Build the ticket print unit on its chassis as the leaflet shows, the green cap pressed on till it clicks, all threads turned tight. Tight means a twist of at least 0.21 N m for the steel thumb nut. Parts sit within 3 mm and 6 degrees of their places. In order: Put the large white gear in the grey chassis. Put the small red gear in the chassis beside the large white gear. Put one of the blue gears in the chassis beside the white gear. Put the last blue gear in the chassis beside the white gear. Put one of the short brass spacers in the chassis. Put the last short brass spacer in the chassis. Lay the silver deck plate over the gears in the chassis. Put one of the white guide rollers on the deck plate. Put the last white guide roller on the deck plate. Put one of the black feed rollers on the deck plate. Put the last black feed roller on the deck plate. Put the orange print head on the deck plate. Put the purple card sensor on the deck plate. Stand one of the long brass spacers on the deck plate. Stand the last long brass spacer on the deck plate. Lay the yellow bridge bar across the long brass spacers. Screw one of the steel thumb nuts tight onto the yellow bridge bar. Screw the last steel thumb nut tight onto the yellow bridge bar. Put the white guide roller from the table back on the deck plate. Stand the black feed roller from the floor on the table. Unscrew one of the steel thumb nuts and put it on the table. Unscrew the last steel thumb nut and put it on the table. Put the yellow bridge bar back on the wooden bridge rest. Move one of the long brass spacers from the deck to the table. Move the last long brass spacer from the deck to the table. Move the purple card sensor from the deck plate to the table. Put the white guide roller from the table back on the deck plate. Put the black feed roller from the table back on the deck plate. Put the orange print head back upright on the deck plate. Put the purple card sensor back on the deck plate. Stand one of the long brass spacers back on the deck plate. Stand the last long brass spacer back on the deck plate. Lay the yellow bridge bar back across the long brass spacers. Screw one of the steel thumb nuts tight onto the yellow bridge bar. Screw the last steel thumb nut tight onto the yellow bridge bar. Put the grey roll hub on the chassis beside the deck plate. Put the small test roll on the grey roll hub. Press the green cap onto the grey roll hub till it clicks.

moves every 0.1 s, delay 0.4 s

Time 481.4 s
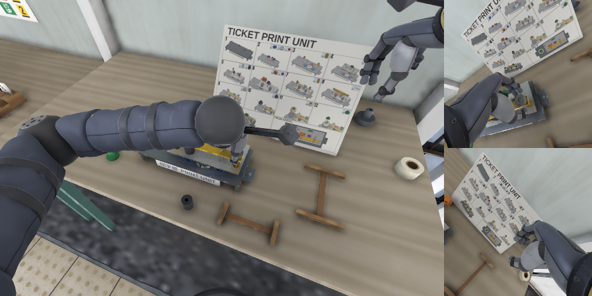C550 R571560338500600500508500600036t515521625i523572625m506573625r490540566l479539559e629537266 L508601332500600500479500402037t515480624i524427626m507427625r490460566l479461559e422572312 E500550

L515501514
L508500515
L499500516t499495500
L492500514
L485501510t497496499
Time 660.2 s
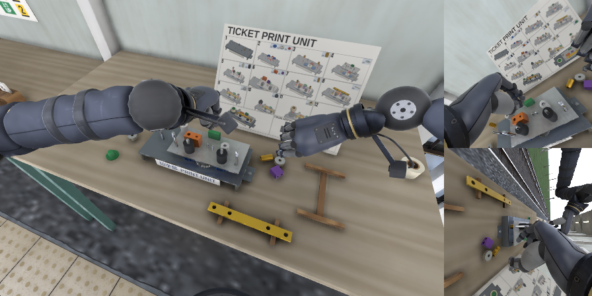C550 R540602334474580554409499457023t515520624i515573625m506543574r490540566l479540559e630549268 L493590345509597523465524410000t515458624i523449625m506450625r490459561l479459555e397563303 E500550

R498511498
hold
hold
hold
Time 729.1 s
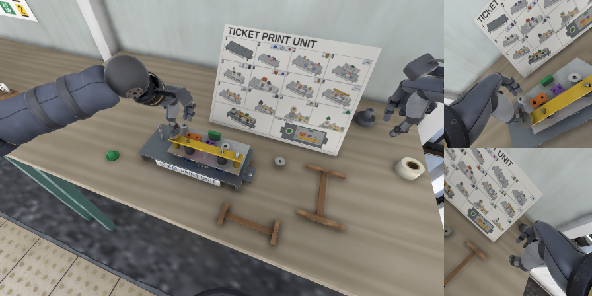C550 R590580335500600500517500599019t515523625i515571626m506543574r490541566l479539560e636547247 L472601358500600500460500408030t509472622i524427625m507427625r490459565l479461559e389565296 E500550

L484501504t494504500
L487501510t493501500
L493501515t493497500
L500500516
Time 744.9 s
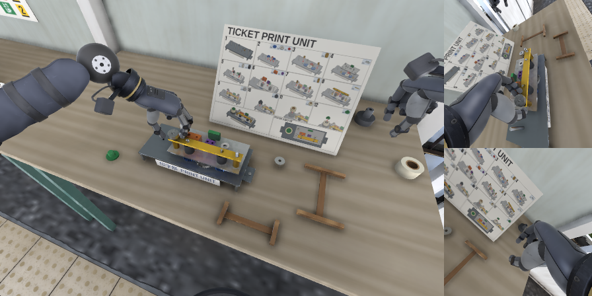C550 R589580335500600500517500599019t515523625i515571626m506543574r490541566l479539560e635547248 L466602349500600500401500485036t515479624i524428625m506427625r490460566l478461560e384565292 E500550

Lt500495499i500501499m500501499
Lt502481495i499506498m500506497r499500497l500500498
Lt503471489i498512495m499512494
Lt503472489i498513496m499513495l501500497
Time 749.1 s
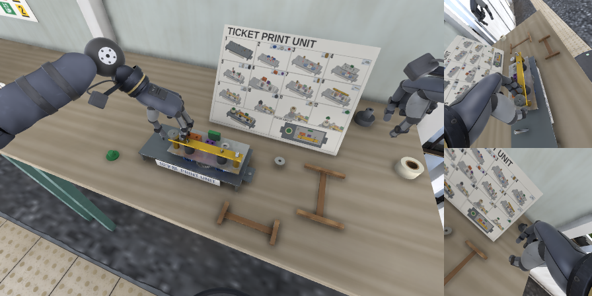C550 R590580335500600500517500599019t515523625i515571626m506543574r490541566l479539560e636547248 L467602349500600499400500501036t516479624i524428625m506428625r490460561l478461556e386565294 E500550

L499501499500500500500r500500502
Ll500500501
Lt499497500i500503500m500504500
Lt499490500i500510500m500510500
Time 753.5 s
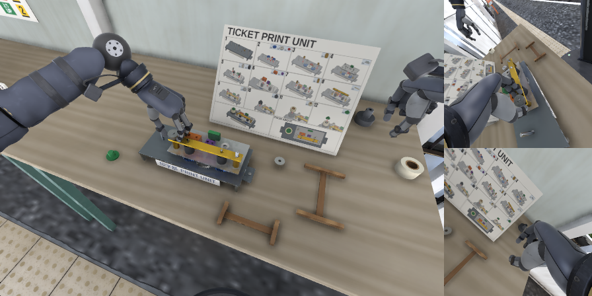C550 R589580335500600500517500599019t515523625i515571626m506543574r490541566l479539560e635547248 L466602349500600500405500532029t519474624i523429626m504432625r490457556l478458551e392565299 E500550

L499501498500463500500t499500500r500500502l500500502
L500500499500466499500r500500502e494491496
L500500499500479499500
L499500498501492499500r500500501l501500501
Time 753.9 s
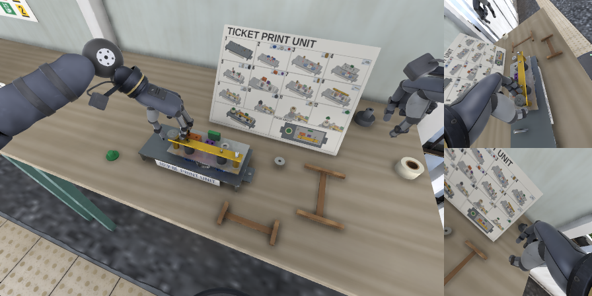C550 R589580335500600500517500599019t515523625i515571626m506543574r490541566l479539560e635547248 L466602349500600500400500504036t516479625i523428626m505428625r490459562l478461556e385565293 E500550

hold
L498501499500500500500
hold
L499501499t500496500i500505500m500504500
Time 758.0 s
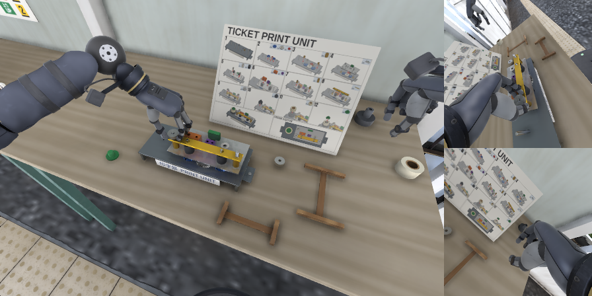C550 R589580335500600500517500599019t515523625i515571626m506543574r490541566l479539560e635546248 L466602349500600500401500515024t523471624i524433625m505432626r490457556l478458551e388565296 E500550

L499500499500497500500r500501504l501501504
L499500499500480500500t498500500r500499503l500500503e496496497
L498501498500466500500i499500500r500500502l500500502
L498500497500474499500t499500500r500501503
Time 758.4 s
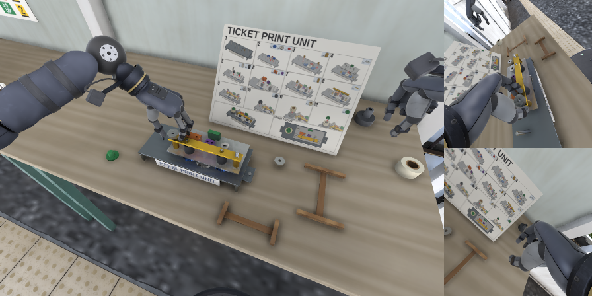C550 R589580335500600500517500599019t515523625i515571626m506543574r490541566l479539560e635547248 L466602349500600500401500515035t519477624i524428625m506427626r490458559l478460554e388565296 E500550

L499501498500490499500
L499501500l501500501
hold
hold
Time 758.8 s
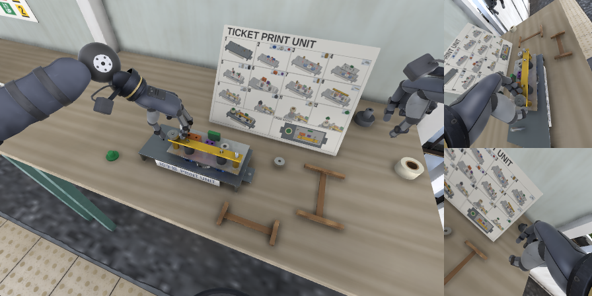C550 R589580335500600500517500599019t515523625i515571626m506543574r490541566l479539560e635547248 L466602348500600500401500484036t516479624i524427625m506427626r490459564l478461558e384564292 E500550

hold
hold
L498501498
hold
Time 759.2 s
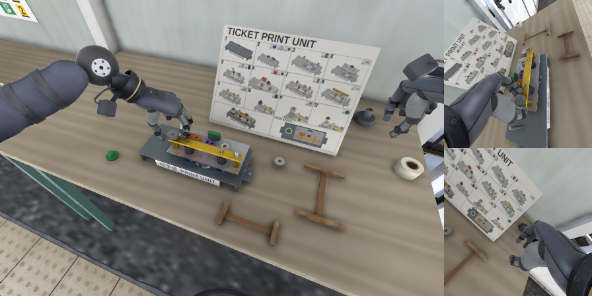C550 R589580335500600500517500599019t515523625i515571626m506543574r490541566l479539560e635547247 L466602349500600499402500480036t515479624i523427625m506427626r490460566l479461559e383564291 E500550

hold
hold
Lt500496500i500504500m500505500
Lt500490500i500510500m500506500
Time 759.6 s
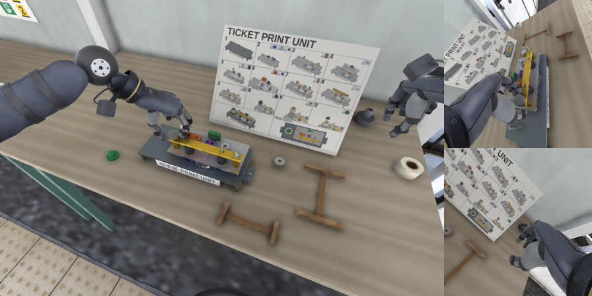C550 R590580335500600500517500599019t515523625i515571626m506543574r490541566l479539560e635547248 L466602349501600500402500480036t515479624i523427625m506427626r490460566l479461559e383564291 E500550

Li500505500m500506500
Lt500497500i500503500
Lt500496499i500504499m500504499
Lt501484495i499511497m500509496r500500498l500500498
Lt502478492i498513496m500512495r500500497
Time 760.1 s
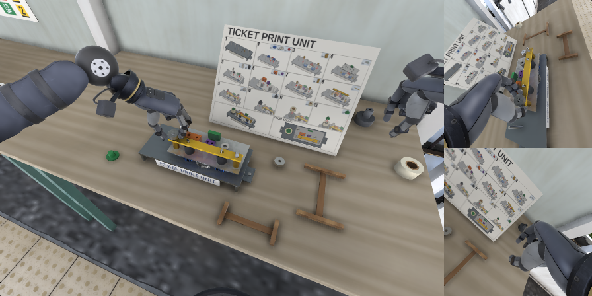C550 R589580335500600500517500599019t515523625i515571626m506543574r490541566l479539560e635547248 L466602348501600500402500480026t515473624i524433626m506432626r490460566l479461559e383564291 E500550

Lt502479493l501500497
Lt501478493i498512497m500512496r500500497
Li498513496m500512495r500500497l501500498
Lt501477492m500513495r500500497l500500498
hold
Lr500500497l500500498
L498500499500501500500l500499498
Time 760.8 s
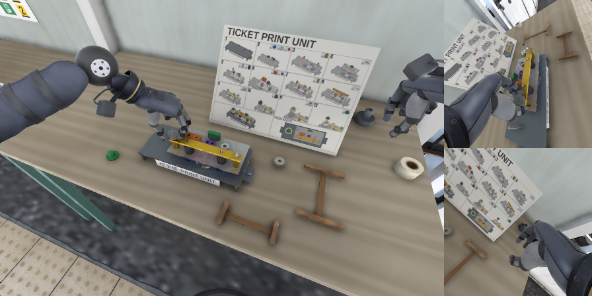C550 R589580335500600500517500599019t515523625i515571626m506543574r490541566l479539560e635547248 L466602348501600499402500480022t516471624i524435625m506433625r490460563l479461556e383564291 E500550

L497500499500510500500t501476491i498513496r499499497l500499498
L497501499501519500500t501475491i498514496m499514495
L497501499501524500500t501472489i498516495m499515494l500499499
L497500499500525500500t501473490r500499499l500499499e523498521
L498500499500524500500t499475490
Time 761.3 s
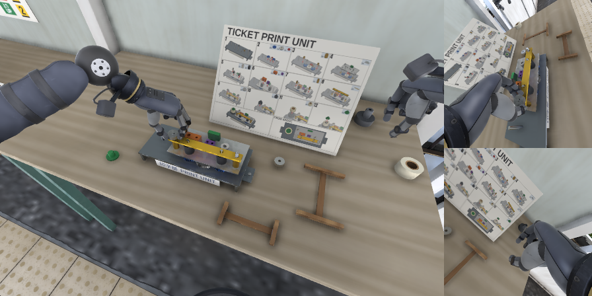C550 R589580335500600500517500599019t515523625i515571626m506543574r490541566l479539560e635547248 L466602348500600499402500482022t516471624i524435625m506433625r491460558l479460553e383564291 E500550

L498500498500524500500t497476491m501513495r500498499l500499499
L498500497500525500500t495478492i497516495m501511496
L497501497500524501500t493479492m501510496
L497500498500516501500t492480493i498514496
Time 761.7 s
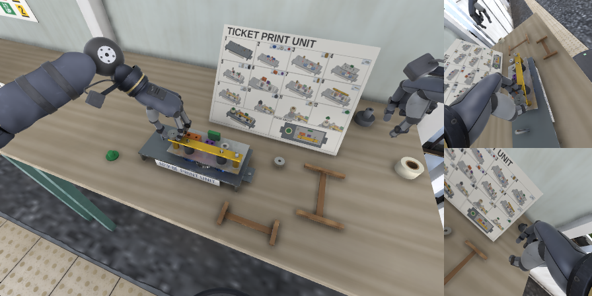C550 R589580335500600500517500599019t515523625i515571626m506543574r490541566l479539560e635546247 L466602349501600500401501516020t520469624i525434626m505435625r490459557l478459552e387565295 E500550

Lt492481493i498511496
Lt491482493
hold
L498501500500501500500t490482493
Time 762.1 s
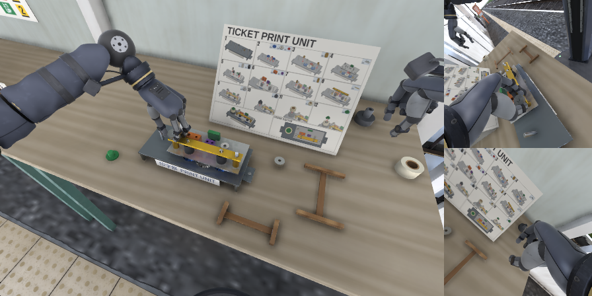C550 R589580335500600500517500598019t515523625i515571626m506543574r490541566l479539560e635547248 L466602349500600500412500547019t521469624i524436626m505434626r490457556l478458551e394565301 E500550

L498501500500508500500t491481493m501513495
L498500500501514500500t490480492i499512496
L498500500501511500500m501514494
L499500502t490480492i499510497
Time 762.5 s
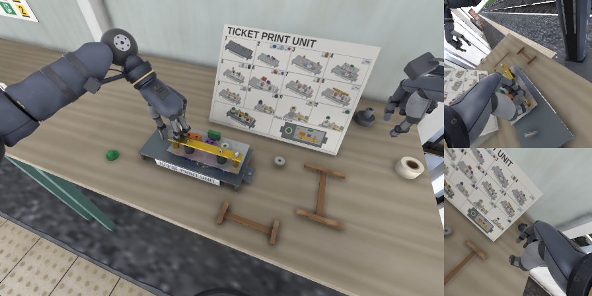C550 R589580335500600500517500599019t515523625i515571626m506543574r490541566l479539560e635547248 L466602348500600499413500549019t520469624i523436625m505433626r490457556l478458551e395565302 E500550

L500500502500501500500i499507498
hold
Lt495486496i499505499m499512496
L501500502t497495499i499501500m500504499
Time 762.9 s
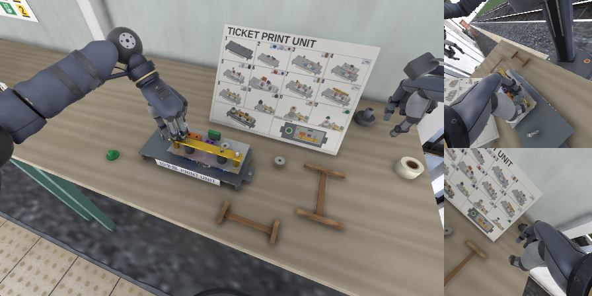C550 R589580335500600500517500599019t515523625i515571626m506543574r490541566l479539560e635547248 L466602348500600500420500560017t519468623i524439624m507432626r490457556l478458551e398565304 E500550

Lt500501500i500499500m500499500
Lt499502500i500498500m500498500
L501501501t499503500i500497500m500497500
Lt499504500i500497500m500496500
Lt497508500i499492500m500496499r500502504l500502504
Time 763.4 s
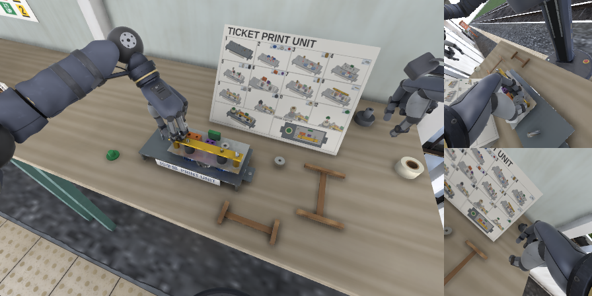C550 R590580335500600500517500599019t515523625i515571626m506543574r490541566l479539560e635547248 L466602348500600499421500561018t520468624i524439625m507432626r490457556l478458551e399565304 E500550

Lt495509500i499491500m499498499r500501504l500501503
Lt496506500i499494500m499500499r500502507l501502505
Lt498502500i500498500l501500503
Li500501500r500500504l500500503
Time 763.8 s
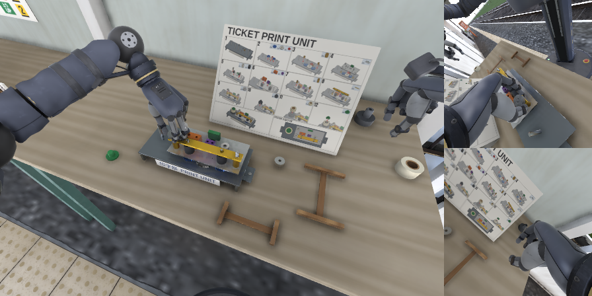C550 R590580335500600500517500599019t515523625i515571626m506543574r490541566l479539560e635547248 L466602348500600499421500561026t520472624i525434625m507428626r490457556l478458551e399565304 E500550

L499499498t500505500i500496500m500496500r500500502l500500502
L500490498i500495500m500495500r500500502
L503480498l500500501e511486508
L516473498500496500500r500500501l500500501e517485511
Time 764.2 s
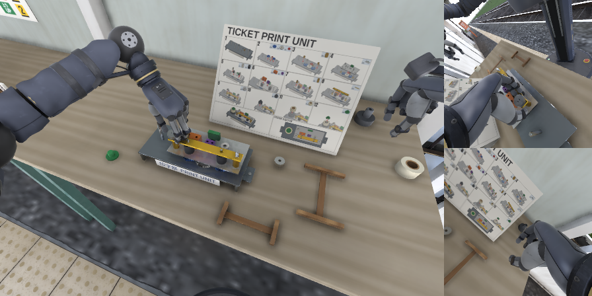C550 R590580335500600500517500599019t515523625i515571626m506543574r490541566l479539560e635547248 L466602349500600499421500561038t515480624i524427625m506427625r490460563l479460556e399564304 E500550

L529473497500491500500e522488513
L539484495500487500500e522492512
L542498495501483500500
L542508496500481499500l501501501
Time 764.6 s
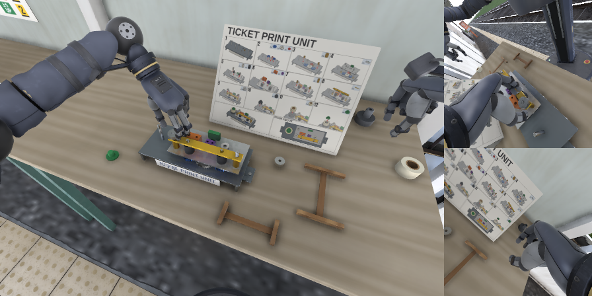C550 R590580335500600500517500598019t515523625i515571626m506543574r490541566l479539560e635547248 L467598348500600499421500561047t515484624i524422625m506422625r490460565l478460558e400562304 E500550

L539511496500480499500
L538512495500480499500
L539512495501480499500
L540512496501480500500e525498510
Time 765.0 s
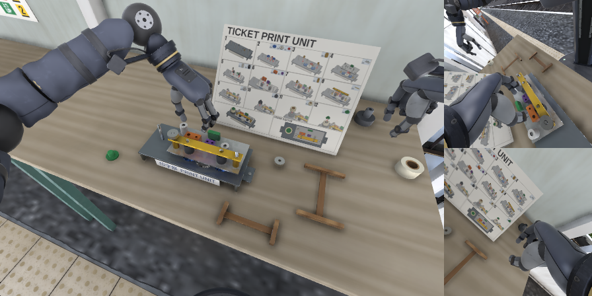C550 R589580335500600500517500599019t515523625i515571626m506543574r490541566l479539560e635547248 L484591348499600500409500542048t515484624i524422625m506422625r490460566l478460559e404559307 E500550

L539512496500480500500e526495510
L539511496500480499500
L539512495501480499500
L538512495501480500500
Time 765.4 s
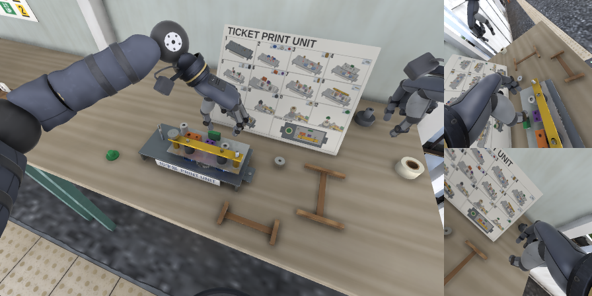C550 R589580335500600500517500599019t515523625i515571626m506543574r490541566l479539560e635547248 L502596346500600500401500514048t515485624i524422625m506422625r490460566l479461560e409561310 E500550

L538513496501480500500
L539518496500481500500
L538525496500483500500
L531532496501489499500
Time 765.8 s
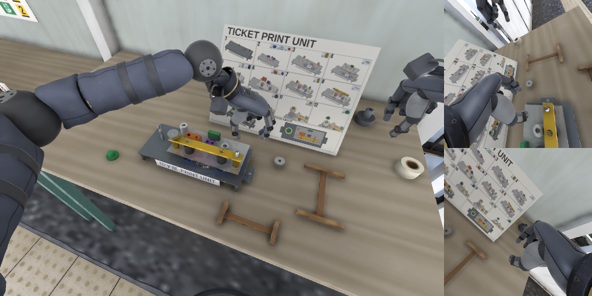C550 R589580335500600500517500599019t515523625i515571626m506543574r490541566l479539560e635547248 L517600345500600499401500488048t515485624i524422625m506422625r490460566l479461560e417559313 E500550

L521535497501494499500e531516500
L510532498e522514499
L502523498500499500500
L498513498
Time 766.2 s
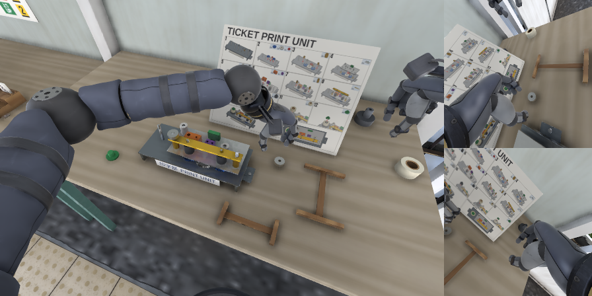C550 R589580335500600500517500598019t515523625i515571626m506543574r490541566l479539560e635547248 L536609344500600499408500460048t515485624i524422625m506422625r490460566l479461560e431560316 E500550

hold
hold
hold
hold
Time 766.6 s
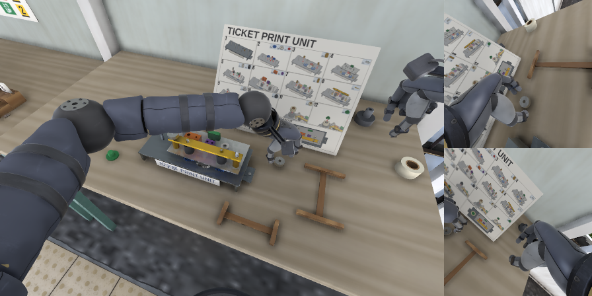C550 R589580335500600500517500599019t515523625i515571626m506543574r490541566l479539560e635547248 L540621344500600499410500457048t515485624i524422625m506422625r490460566l479461560e438565315 E500550

hold
L499500499
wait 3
L500506498t500495500i500505500m500505500
L500512497
L499514497501500500500i500505500m500505500
L498512498t500497500i500504500m500505500
L498507499t500497500i500504500m500505500
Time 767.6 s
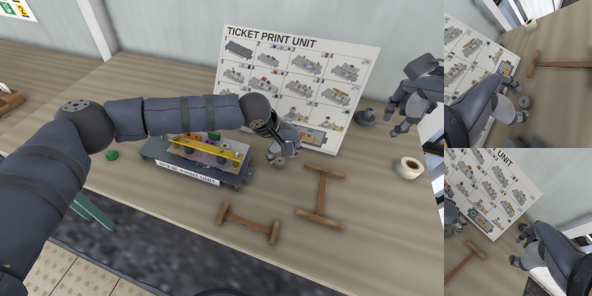C550 R589580335500600500517500599019t515523625i515571626m506543574r490541566l479539560e635547248 L540621344500600500410500457048t515485624i524422625m506422625r490460566l479461560e438566315 E500550

Li500504500m500505500
Lt500497500i500504500m500505500
L499500498t500497500i500504500m500505500
Lt500497500i500504500m500505500
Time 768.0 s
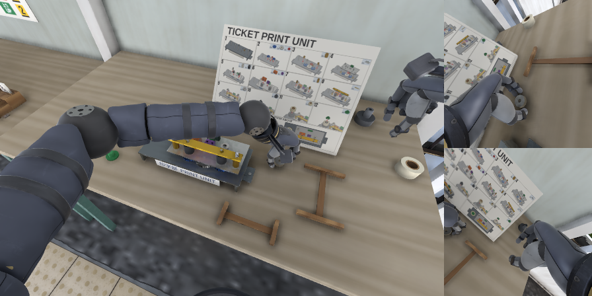C550 R589580335500600500517500599019t515523625i515571626m506543574r490541566l479539560e635547248 L541626344500600500410500457037t515480624i524428625m506428625r490460566l479461560e438569315 E500550

Lt499497500i500504500m500505500
Lt499501500i500504500m500499500
Li500505500
Lt500494499i499502499m500504498l500500499
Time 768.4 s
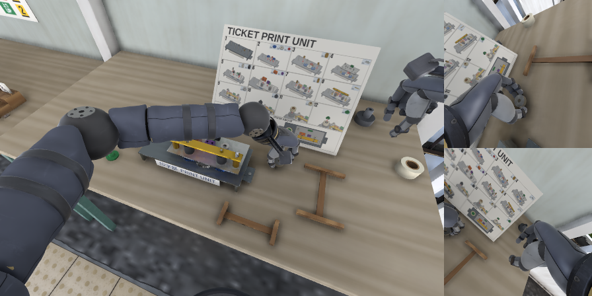C550 R589580335500600500517500599019t515523625i515571626m506543574r490541566l479539560e635547248 L541627344500600500410500457028t516476624i524433625m506434625r490460566l479461560e438569315 E500550

Lt502487498i499503499m500507498r500500497l500500497
L499499498t502490498i499501499m500505499l501500497
L498490498t501490498i500503499r500500497
L497480498500498500500t500489498i499505499m500506498r500500497l501499497
